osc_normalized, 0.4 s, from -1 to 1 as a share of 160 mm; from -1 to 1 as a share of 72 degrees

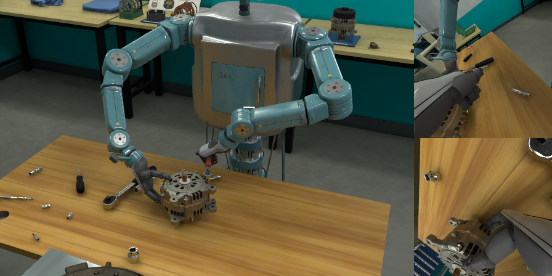R 573 -71 94, 12 99 0, 2 0 -100, 80, tips 21 -1 125, 22 94 125, 3 94 125. L 428 21 98, -15 3 -99, -26 96 7, 0, tips 54 -100 78, 24 -43 56, 5 -40 53. Base. Camera 1671 512 958, -81 -33 -48, -38 93 -1

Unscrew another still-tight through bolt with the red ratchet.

[0.000, 0.000, 0.000, 0.000, 0.000, 0.000, -0.35, 0.000, 0.000, 0.000, 0.000, 0.000, 0.000, 0.000, 0.000, 0.000, 0.081, 0.500, 0.010, -0.006, 0.019, -0.529, 1.00, 0.000, 0.000, 0.000, 0.000, 0.000, 0.000, 0.000, 0.000, 0.000, 0.000, 0.000, 0.000]
